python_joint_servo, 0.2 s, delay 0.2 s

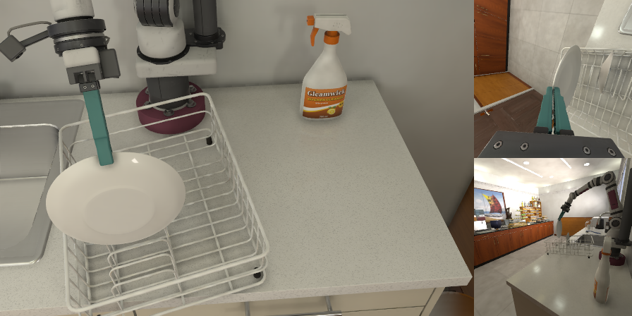R joints 11 10 100 6 47 -136, 476 -41 1217, 53 11 -84, -83 -17 -54, 2. Camera 929 107 1634, -72 4 -69, 7 100 -1
arm.servo_j([0.191, 0.175, 1.749, 0.102, 0.829, -2.372])
arm.gripper.move(0.002)

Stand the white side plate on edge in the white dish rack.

arm.servo_j([0.193, 0.191, 1.890, 0.279, 0.629, -2.473])
arm.gripper.move(0.000)
